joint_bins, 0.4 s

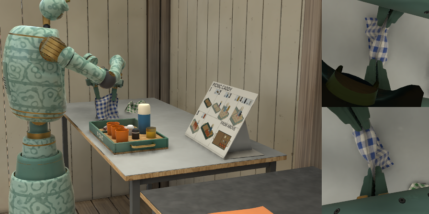R joints 63 -1 -64 80 113 -140 -58, 431 40 114, -14 0 -99, -2 100 0, 3. L joints 68 19 -83 126 105 -135 151, 340 37 130, 21 1 -98, 2 -100 -1, 2. Torso joints 340. Base. Camera -256 -2447 556, 36 91 -19, 93 -37 0

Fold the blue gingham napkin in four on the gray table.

138 120 125 124 135 128 135 7 139 138 130 138 140 130 130 2 128 128 128 128
